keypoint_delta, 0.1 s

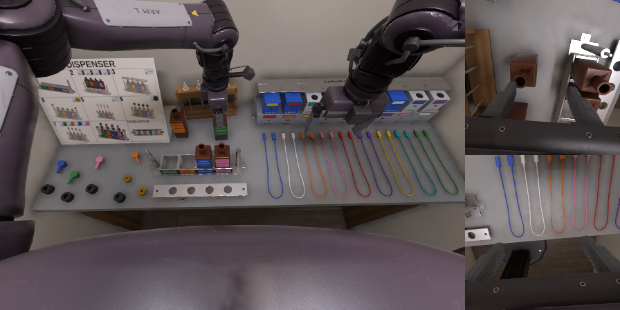R 247 411 296, 0 100 0, 100 0 1, 110. L -42 505 425, 0 100 -1, 7 -1 -100, 72. Base. Camera 678, 0 88 48, 100 0 0

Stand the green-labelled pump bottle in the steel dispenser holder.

R500500499500499501500499501 L498508529500499500499499500 B500500500
